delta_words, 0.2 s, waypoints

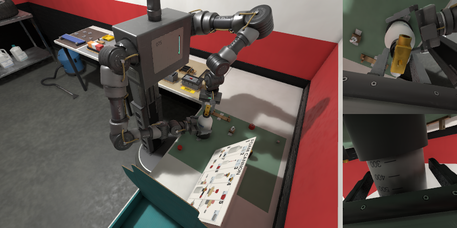R 203 817 671, 95 18 27, -27 1 96, 110. L 197 684 670, -1 100 -1, -95 0 32, 42. Base. Camera 907, -1 73 68, 100 1 0

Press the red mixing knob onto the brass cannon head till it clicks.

R left 2 L up 3
